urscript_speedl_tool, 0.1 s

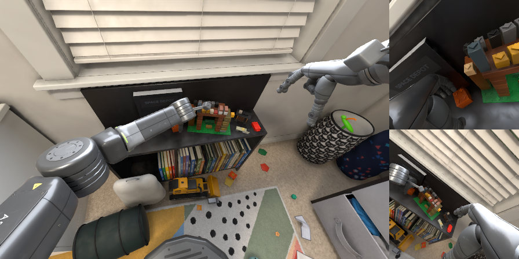R 274 248 281, 0 100 0, -22 0 98, 96, tips 15 -12 123, 23 106 124, 6 106 125, -10 41 66, -21 39 60. L -42 554 446, -1 100 0, 39 1 -92, 60, tips 14 -10 124, 21 -84 125, 4 -85 125, -12 -85 122, -28 -87 109. Camera 628, 6 80 60, 100 -7 0

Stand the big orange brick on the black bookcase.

speedl(in_tool([0.000, 0.000, 0.000, 0.00, 0.00, 0.00]), a=5) # right
rq_move(0) # right
set_thumb([0.000, 0.000, 0.000]) # right
set_index([0.000, 0.000, 0.000]) # right
set_middle([0.000, 0.000, 0.000]) # right
set_ring([0.000, 0.000, 0.000]) # right
set_little([0.000, 0.000, 0.000]) # right
speedl(in_tool([-0.002, 0.005, 0.005, 0.26, -0.13, 0.59]), a=5) # left
rq_move(96) # left
set_thumb([0.000, 0.000, 0.000]) # left
set_index([0.000, 0.000, 0.000]) # left
set_middle([0.000, 0.000, 0.000]) # left
set_ring([0.000, 0.000, 0.000]) # left
set_little([0.000, 0.000, 0.000]) # left
